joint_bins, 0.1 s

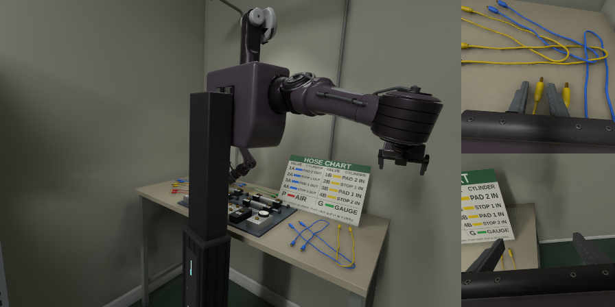R joints 127 110 -127 124 -49 -10 85, 478 -378 1170, 68 19 -70, 26 -97 0, 110. L joints 58 38 -125 40 -67 -24 42, 362 619 865, -27 76 -58, 94 33 0, 29. Torso joints 909. Base. Camera -515 -684 1339, 58 80 -16, 81 -58 4

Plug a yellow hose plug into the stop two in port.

128 128 128 128 128 128 128 255 128 128 128 128 128 128 128 1 128 128 128 128
